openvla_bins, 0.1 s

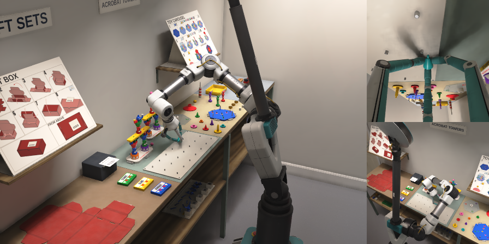R -24 92 2236, 25 54 80, -57 -58 57, 15, tips 0 -13 199, 12 8 199, -11 7 199. Camera 1002, 0 -91 -40

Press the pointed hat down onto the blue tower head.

128 127 127 128 128 128 0 128 128 128 128 128 128 128 128 128
